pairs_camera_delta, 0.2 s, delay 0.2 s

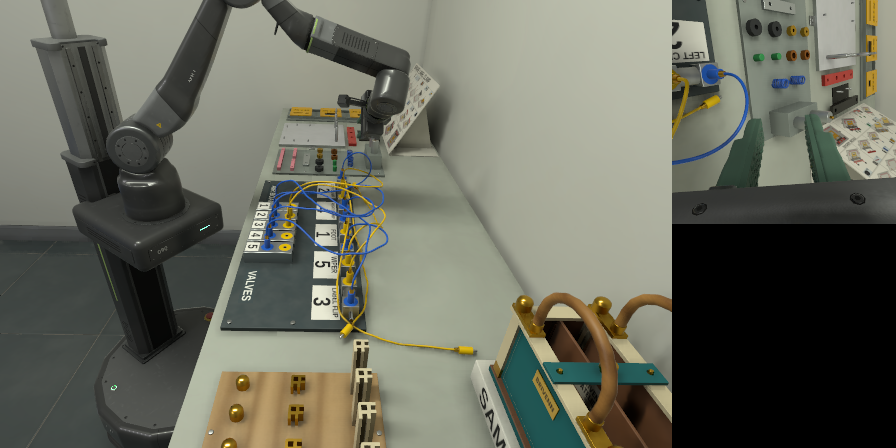R 70 -264 1097, -22 11 97, 2 -99 11, 31. Camera 570, 4 -85 -53

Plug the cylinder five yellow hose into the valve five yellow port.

position x=+67 y=+16 z=+62 rotation rx=-21.3 ry=-6.7 rz=+26.6
